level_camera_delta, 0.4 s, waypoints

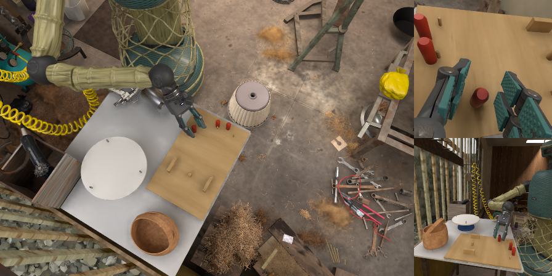R -47 1004 419, 48 69 -54, -75 0 -67, 44. Base. Camera 1054, 0 94 35, 100 0 0

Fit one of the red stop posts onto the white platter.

R500499500500500500465 B500500500
